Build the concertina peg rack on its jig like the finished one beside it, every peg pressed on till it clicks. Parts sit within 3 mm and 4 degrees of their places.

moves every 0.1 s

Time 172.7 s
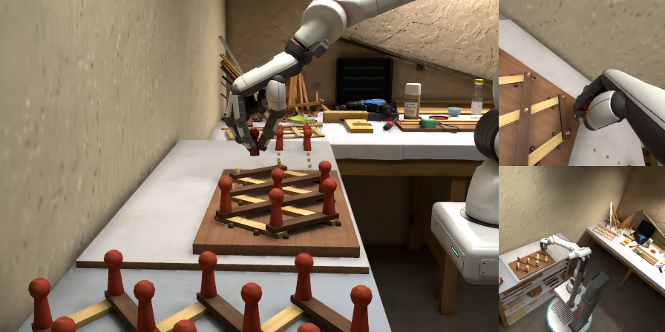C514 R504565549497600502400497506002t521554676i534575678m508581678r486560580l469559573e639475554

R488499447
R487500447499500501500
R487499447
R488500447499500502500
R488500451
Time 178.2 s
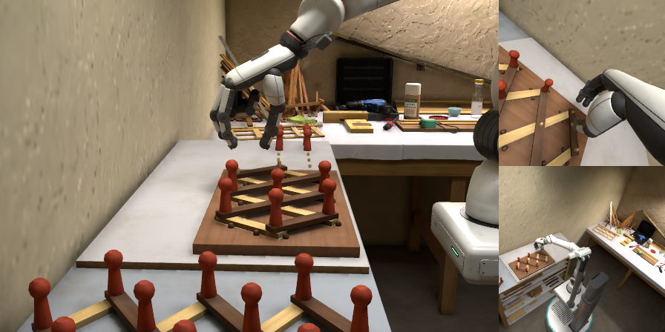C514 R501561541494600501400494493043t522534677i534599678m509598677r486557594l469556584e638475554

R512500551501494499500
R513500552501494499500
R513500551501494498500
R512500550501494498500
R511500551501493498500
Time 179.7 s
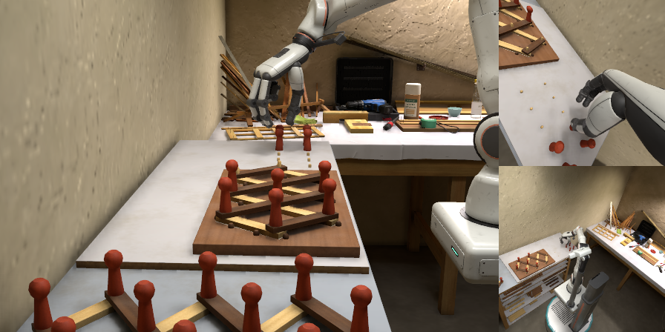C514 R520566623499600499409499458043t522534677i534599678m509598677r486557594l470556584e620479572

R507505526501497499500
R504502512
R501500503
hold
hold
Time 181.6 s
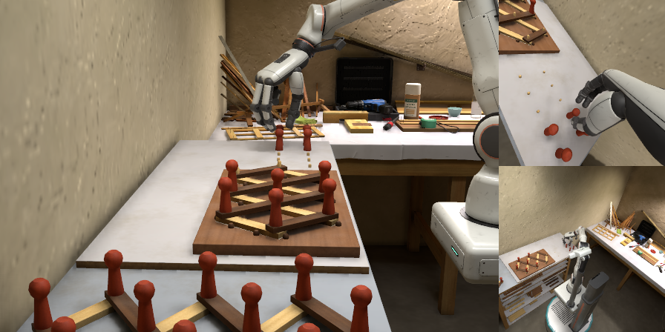C514 R521570630499600500411499455035t522539677i534596679m509595678r486557594l470556584e617481577

R500518500t500505500i500493500m500494500
R501518500t500505500i500493500m500494500
R501517499t500505500i500494500
R501512499500500500500t499505500i500493500m500494500
R501508499t499505500i500493500m500494500
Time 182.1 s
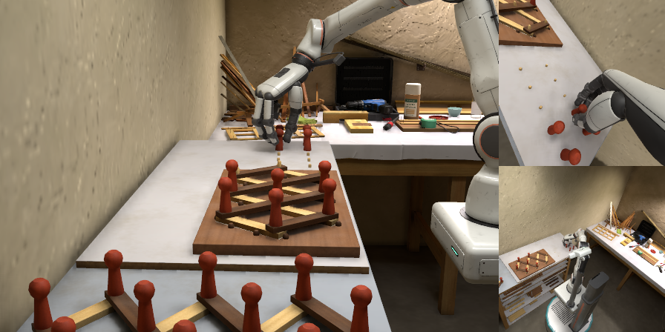C514 R521579630500600500411499455019t521546677i534586679m509587678r486557594l470556584e615482579

R501505499t500505500i500493500m500494500
R501503499t500505500i500493500m500494500
R500501500t500505500i500493500m500494500
R500500500t500506499i499493499m500494499
Rt500506498i499496498m500497498
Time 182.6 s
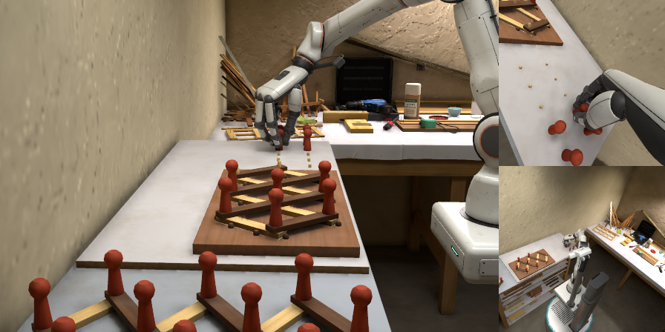C514 R521580630499600500411499455007t521550677i534578679m509579679r486557594l470556584e615482579

Rt501517494i498492496m500494496r500501496l500500498
Rt503526490i497488495m500490494r500500496l501500496
Rt503528489i496486495m499488494r500500496
Rm499487494r500500496l501501496
Ri496486494r500500496l501501496
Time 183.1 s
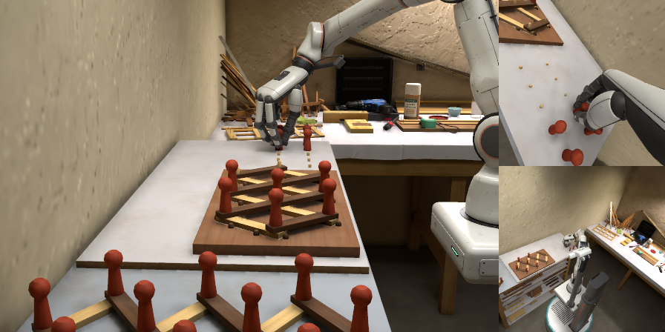C514 R521580630499600500411499455004t521553676i534578679m509580678r486557588l470556579e615482579

R501494500t504526490r500501496
R501488500r500501496l500501497
R501483500r500501496l500501497
R500481497
R500482485r499501496l500501497
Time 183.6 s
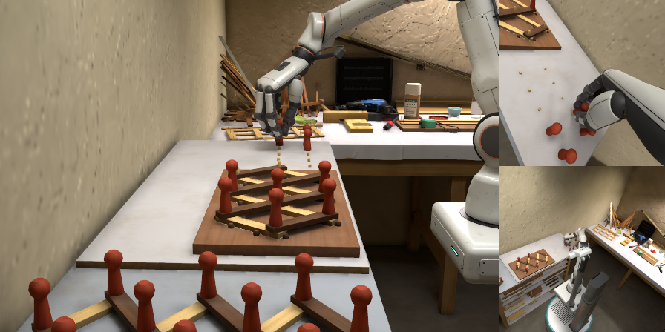C514 R521573629499600500411499455004t521553676i534578678m509580678r486558583l470558575e617481578

R499483471
R498485458
R498488450500500501500r500502499l500501499
R498489446
R499489445
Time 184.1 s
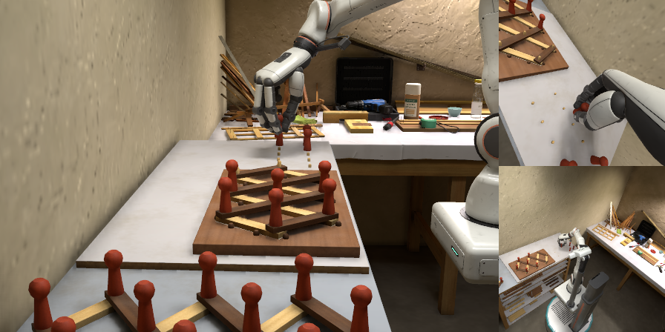C514 R519566605499600501411499455004t521553676i534578678m509580678r486560580l469559572e626477565

R499491446499500501500
R498493447
R498495446499500502500
R498497445
R498498445
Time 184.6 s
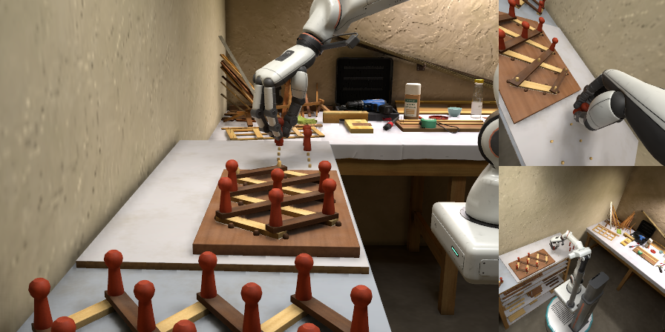C514 R518564575497600501411498455004t521553676i534578678m509580678r486560580l469560572e638475554

R497499445
R498499445499500501500
R498499445499500502500
R498499446
R498500446498499502500
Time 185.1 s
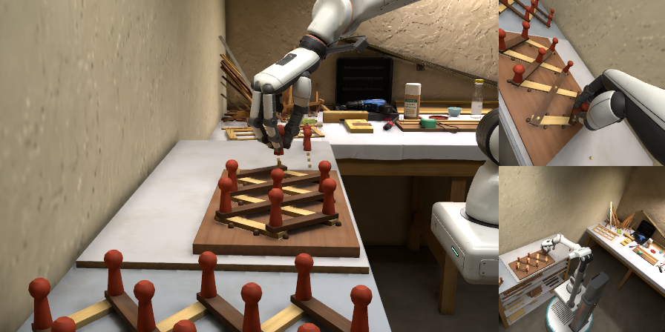C514 R517564545496600501411496455004t521553676i534578678m509580678r486560580l469560572e646475553

R497499446
R498500450
R498503460499500501500
R499506473
R500505486
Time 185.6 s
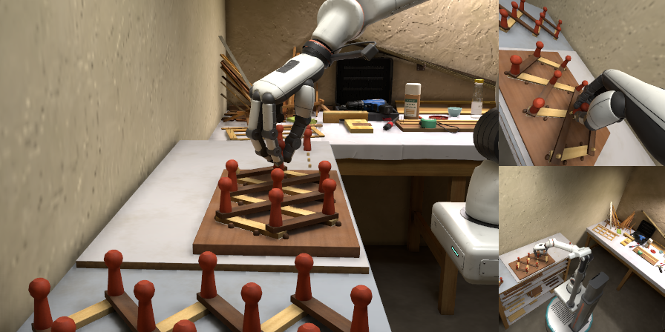C514 R516566523495600500411495455004t521553676i534578678m509580678r486560580l469560572e646475555

R500501496
R500499501499500501500
hold
hold
hold
hold
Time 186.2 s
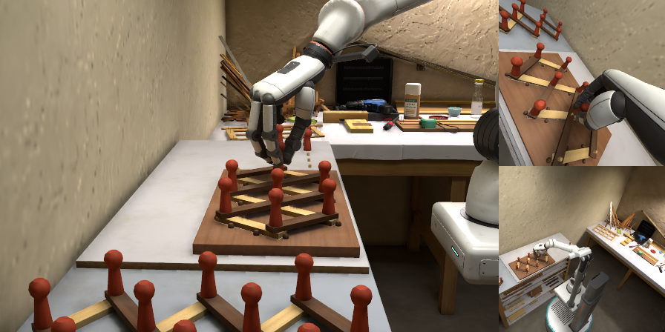C514 R516566523494600499411494455004t521553676i534578678m509580678r486560580l469560572e646475555

R500500502
R500500503
hold
hold
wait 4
R501503500500500499500t505526490m499486493r499501499
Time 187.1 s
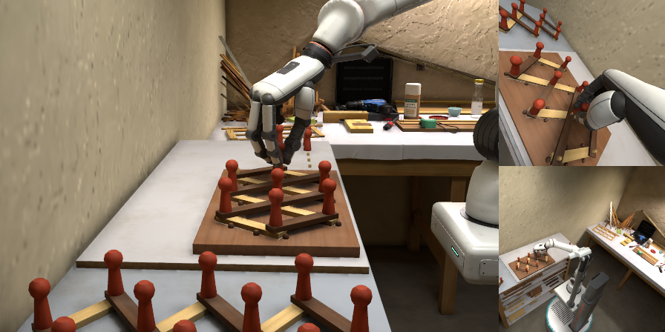C514 R516566523494600499411494455004t521553676i534578678m509580678r486560580l469560572e646475555

R501507499499500498500
R500509499
R500509500
R501506500
hold
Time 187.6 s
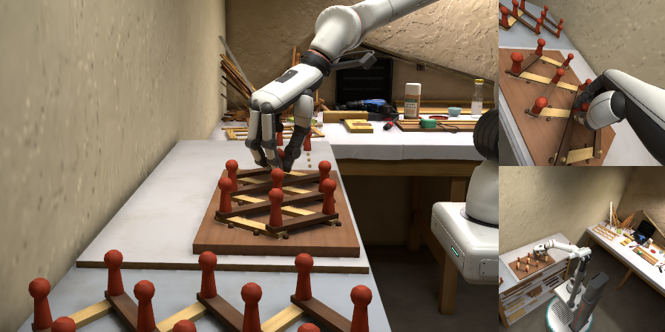C514 R516570523496600499411495455004t521553676i534578678m508579678r485561579l469560572e643475554

hold
R501506501
R501511501
R501512501
R501513501
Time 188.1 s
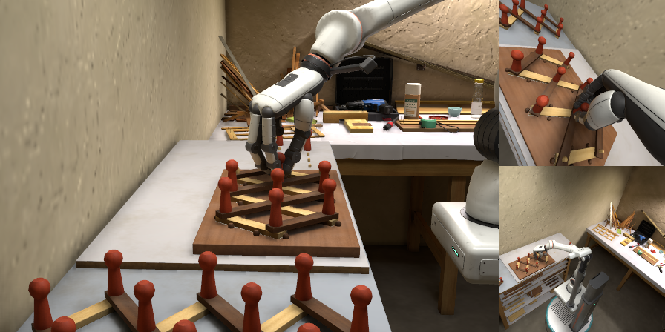C514 R516572523495600498411495455004t521553676i534578678m508579677r485561579l469560572e643475554

R501511500
Rt503526490m500488494
hold
hold
R501506501t502513496i499493498m500493498
R501502501t500499500i500499500m499500500
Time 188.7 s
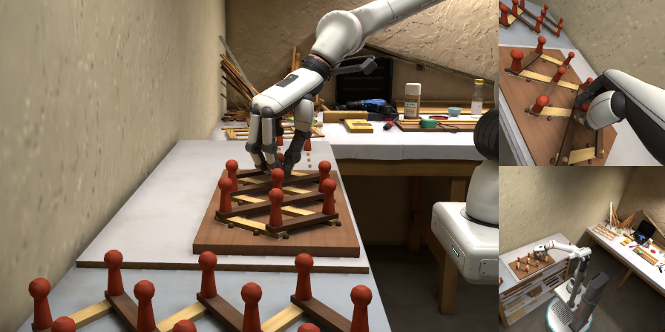C514 R516572523495600498411495455005t521553676i534578678m509580678r485561579l469560572e643475554

R501501500i500501500m499500500
R501500500t500498500i499501500m500501500
R501497500t500498500i499502500m500502500
R501494501t500498500i499503500m500503500
R500488501t500492500i500513500m500509499r500498505l501498504
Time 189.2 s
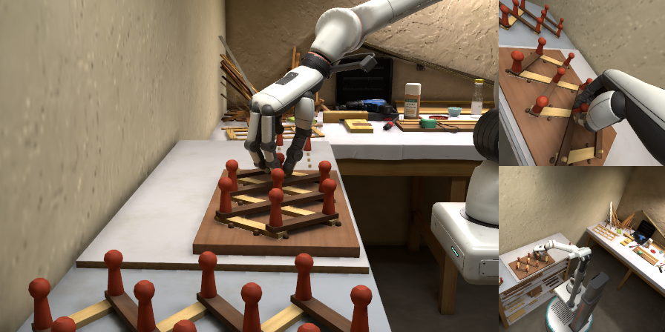C514 R516570523496600499411495455012t521549676i533582679m508583678r485561580l469560572e643475554

R500484501t500487500i501522500m501515499l500498504
R500480500t501486500i500517499m501514500r500498510l501497508
R501478502i500508499r500499507l500499505
R503478512r500500505l501500504
R506481525500498499500i500499500r500500503l501500502
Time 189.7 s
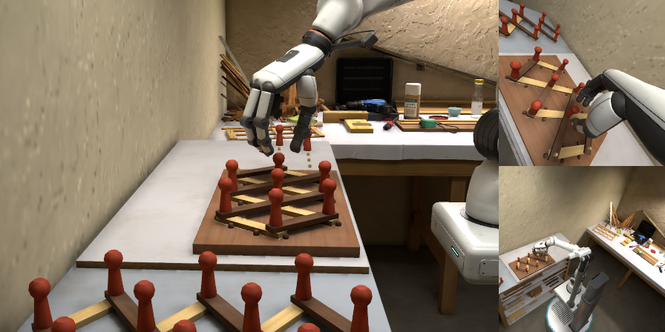C514 R517559526495600499411495455043t522535676i534600678m509599677r485558590l469557581e647475555

R509488537500497499500r500500503l501500502
R510496546500497499500l500500502
R512500551501497499500r500499502l500500502
R512501550501496499500
R512501550501496499500l501499501
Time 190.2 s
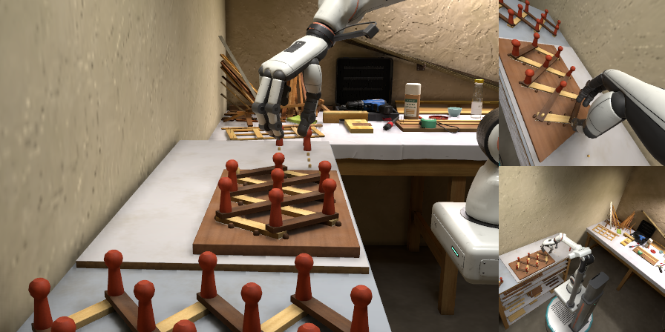C514 R522557551496600498414495449043t522534676i534599678m509599677r486557593l469556583e650476552

R511500551501497498500l501499501
R511500550501497498500
R511501550501497498500
R511503551501496498500
R511504550501496498500
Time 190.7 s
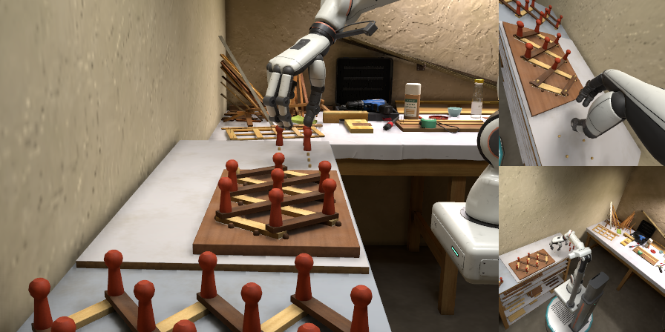C514 R528558578497600498418496443043t522534676i534599678m509599677r486557594l470555584e643475551

R511505551502497498500
R511507550502497498500
R512509550501496498500
R512510550501496498500
R511510549501497499500
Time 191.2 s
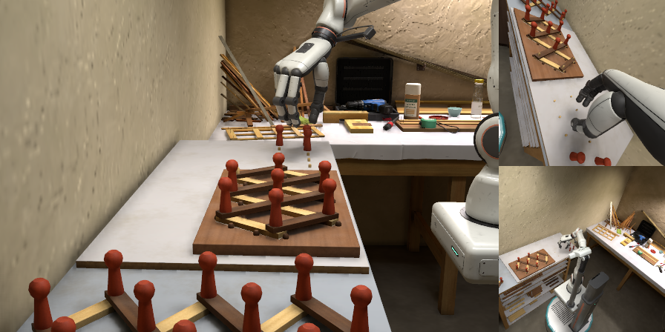C514 R534561605498600499422498438043t522534676i534599678m509599677r486557594l470555584e632476560

R511510548501497499500
R511510548501497498500
R510510546501497498500
R508509536
R506506524502498499500
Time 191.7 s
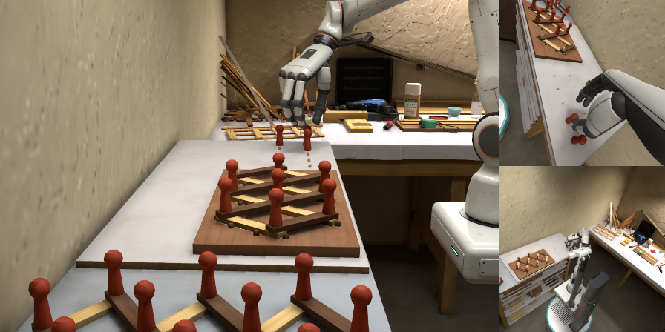C514 R539566627499600499424499434043t522534676i534599678m509599677r486557594l470555584e623479574

R504502512
hold
hold
R500500499
R500500500500500500500
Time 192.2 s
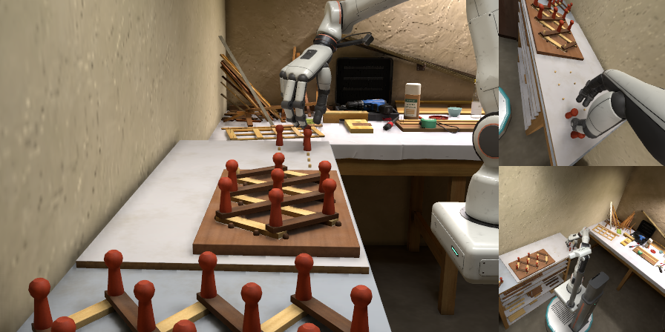C514 R539567630500600500425500434043t522534676i534599678m509599677r486557594l470555584e622479576

hold
hold
hold
hold
hold
hold
R501499499
R501499498
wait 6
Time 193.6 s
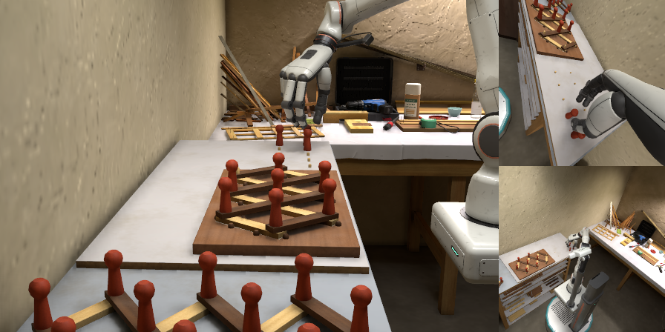C514 R540567629500600500425500434043t522534676i534599678m509599677r486557594l470555584e622479576

R500505499t500504500i500496500m500496500
R500511499
R500516499i500496500m500496500
R500518499t500503500i500496500m500496500
R501518499t500503500i500496500m500496500
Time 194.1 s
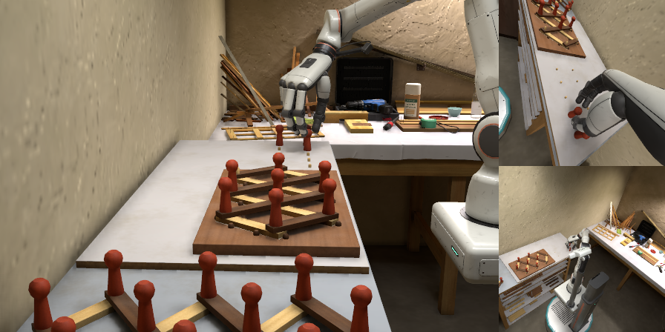C514 R539573629500600500425500434035t522538676i534594678m509594678r486557594l470555584e621480577

R501517499i500496500m500496500
R501512499t500503500i500496500m500496500
R500508500t499503500i500496500m500496500
R501505499t499503500i500496500m500496500
R501504499t500503500i500496500m500496500
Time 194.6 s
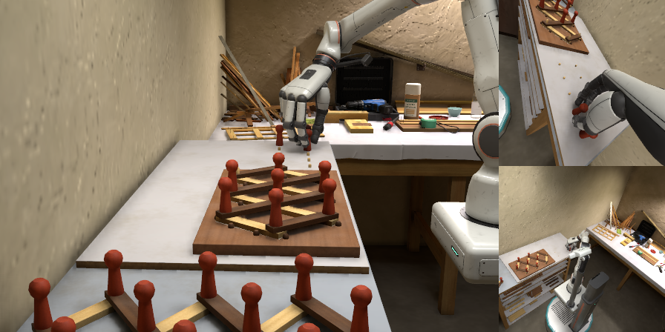C514 R539580629500600500425500434024t521543676i534588678m509587678r486557594l470555584e620481578

Rt500504500i500496500m500496500
R500500500i500496500m500496500
Rt500504500i500496500m500496500
Rt500504500i500496500m500496500
Ri500496500m500496500
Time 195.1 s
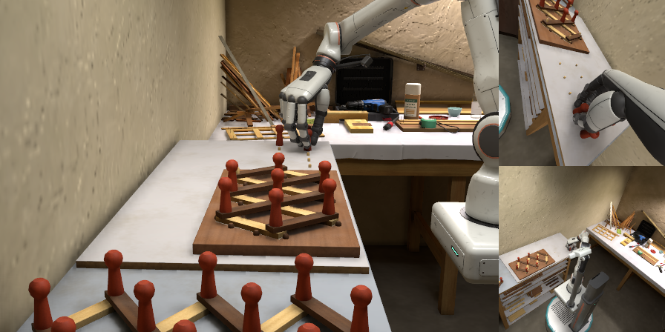C514 R539580629500600500425500434012t522548676i534582678m509581678r486557594l470555584e620481578

Rt500504500i500495500m500495500
Rt500499500i500498500m500500501
Rt501509497i499496498m500497498r500500499l501500499
R501495499t502519493i498492496m499492495r500500496l501501496
R501489499t503527490i497488495m499488493
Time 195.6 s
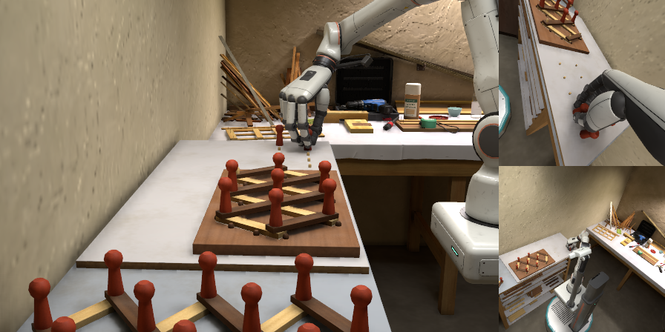C514 R539580629500600500425500434007t522551676i534579677m509579677r486557592l470556583e620481578

R501483500t502524491r500500496l501501496
R501482497t502523492r500500496l501501497
R500484486r500501496l501501497
R499487472r500501496l500501497
R499491459r500501496l500501497
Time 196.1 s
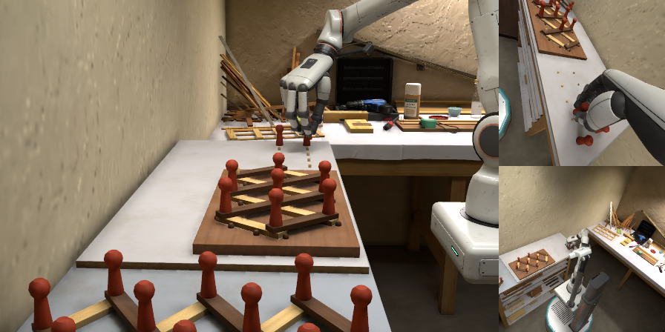C514 R539572623500600500425500434005t522553675i533579677m509579677r486558586l470558577e624478572

R500495451499500501500
R500496447m499488494r500501496l500501497
R499496447499500501500
R499496446499500502500
R500496447t501522492r499502498l500501498
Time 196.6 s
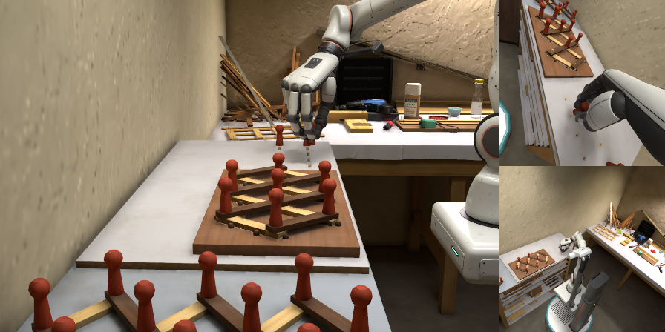C514 R539570595498600500425499434004t522553675i533579678m508579677r486559581l469559573e636475557

R500496448
R499496447498500501500
R499496448
R499496447498500502500
R499496448
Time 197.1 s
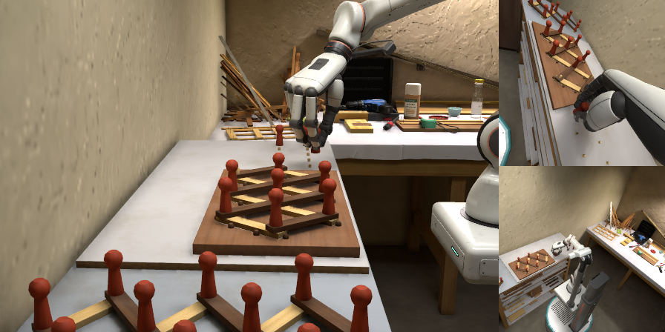C514 R538568567497600499425497434004t522553675i533579677m508579677r485560580l469560572e650476548

R499496447
R499496447499500502500
R499497451
R499497460498500502500
R500497472
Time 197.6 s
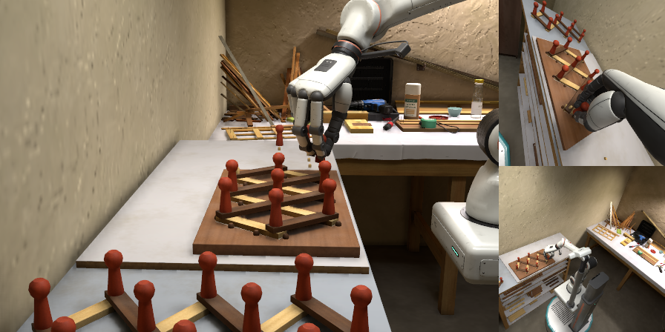C514 R538566540495600500425496434004t522553675i533579677m508579677r485560580l469560572e661478550

R500498486
hold
hold
hold
hold
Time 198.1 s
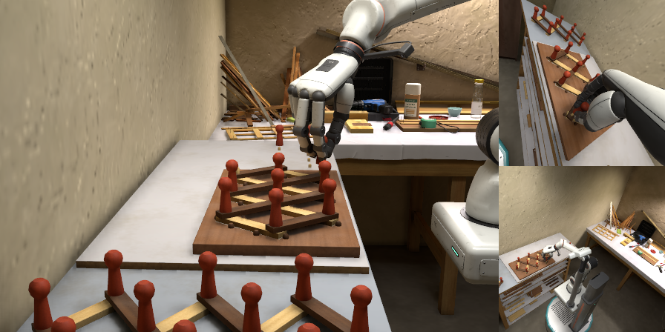C514 R538566536495600498425495434004t522553675i533579677m508579677r485560580l469560572e662478551

hold
hold
R500500501
hold
Rt501521492i497488495r500501499
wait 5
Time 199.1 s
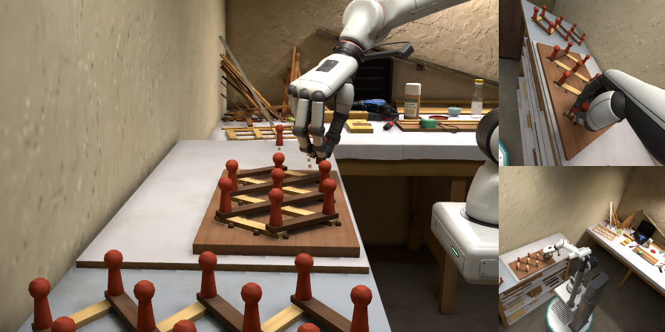C514 R538566537495600498425495434004t521553675i533579677m508579677r486561579l469560572e662478551

R500503501498499500500
R500507502497499500500
R500510502
R501510501499500500500
R501506500
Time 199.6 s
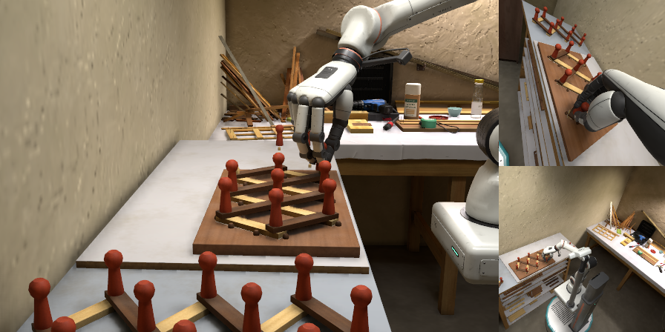C514 R538570537495600495426493433004t521553675i533579677m508579677r486561579l469560572e659478550

hold
hold
R501506500
R501510500t500521492
R501512500
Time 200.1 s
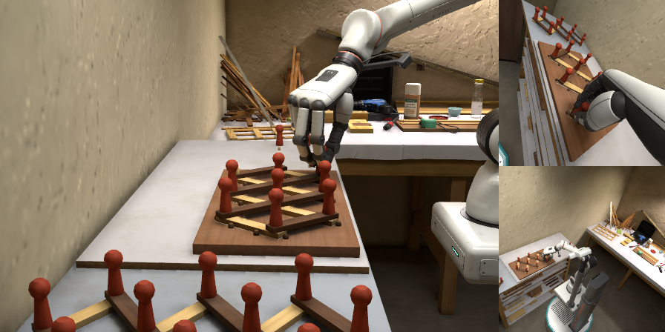C514 R538571537494600495426492434004t521553675i533579677m508579677r486561579l469560572e659477550

R501514500
hold
Rt503523492i498489496m500489495
hold
hold
R501506500t501511497i499494498m500494498
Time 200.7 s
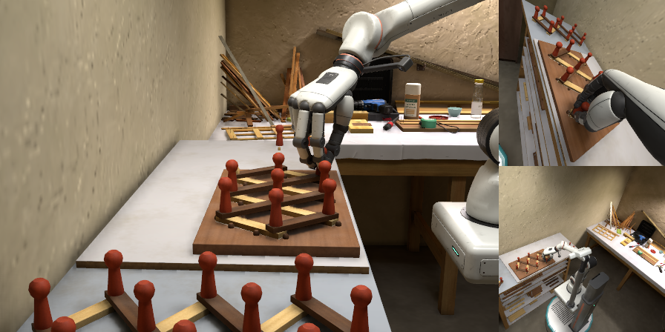C514 R538572537494600495426492434004t521553675i533579677m508579677r486561579l469560572e659477550

R501502500t499500500i499500500m499500500
R500501500t500499500i500501500m500501500
R500500500t500498500i499501500m500502500
R500497500t500498500i500502500m501502500
R501494500t500497500i500502500m500503500
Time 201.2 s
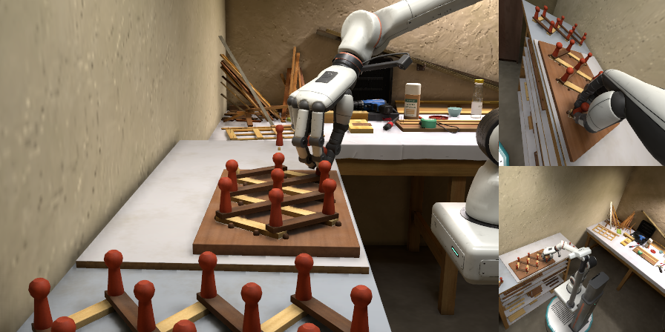C514 R538571537495600495426492434010t521550675i533581678m508582677r486561579l469560572e659478551

R501489500t500490501i500511500m500511500r500498505l501498505
R500485501t500485501i500516500m501519500l500498504
R500481500m501515501r500498510l501497508
R500479502500501500500t501492500i501508500r500499507l500499503
R499481511500504499500r500500505l502497505
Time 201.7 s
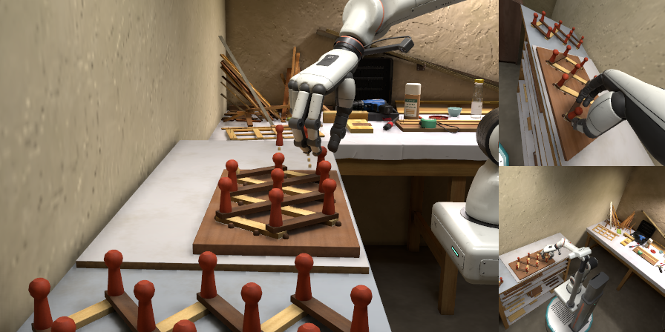C514 R538562537494600495425492435042t521535676i534598678m509599678r486558589l469557579e662478550

R497484524500508499500r500500503l501498504
R495492537500512499500r500500503
R493497546500516499500
R493500550500517499500r500499502l500501502
R493501551501517499500
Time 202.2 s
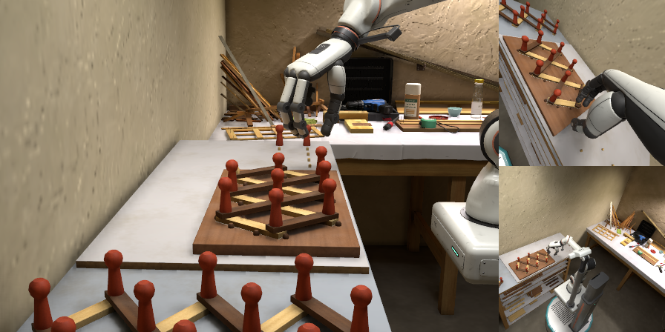C514 R535559560495600495410493456043t522534676i534598678m509599678r486557593l470555584e661478546

R493500551502518499500
R492500550502518498500
R492500551502518498500
R493501551501517499500
R493501551502517499500
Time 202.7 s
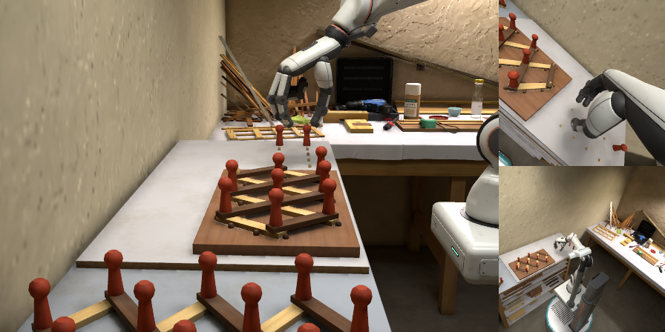C514 R531559587497600497401496488043t522534676i534598678m509599678r486557594l469556584e653477546

R493501550502518499500
R493502550502518499500
R493504551502518499500
R492506551502518499500
R492507549502517500500
